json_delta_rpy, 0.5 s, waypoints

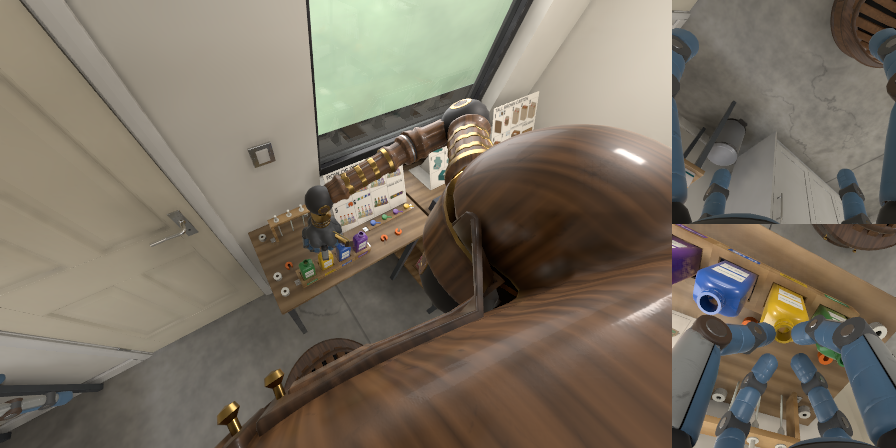R 459 -238 974, 1 0 -100, 42 91 0, 29, tips 0 -25 179, 24 -1 179, 0 24 179, -23 0 179. L 366 515 1194, 0 0 -100, 0 -100 0, 195, tips 0 110 179, 110 0 179, 0 -110 179, -110 0 179. Base. Head -35 55. Camera 93 -40 1732, 47 -33 -82, -57 -82 0

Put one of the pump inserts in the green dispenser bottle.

{"right": {"position": {"x": 148.0, "y": 49.9, "z": 44.4}, "rotation": {"roll": 0.4, "pitch": 0.2, "yaw": -16.2}, "grip": 0.22, "thumb": {"thumb_x": 0.0, "thumb_y": -6.6, "thumb_z": 0.0}, "index": {"index_x": 7.6, "index_y": 1.0, "index_z": 0.0}, "middle": {"middle_x": 0.0, "middle_y": 7.8, "middle_z": 0.2}, "ring": {"ring_x": -8.0, "ring_y": 0.0, "ring_z": 0.1}}, "left": {"position": {"x": 0.5, "y": 0.3, "z": -0.3}}, "base": {"forward": 0.1, "left": -0.1, "turn_left": 0.0}}
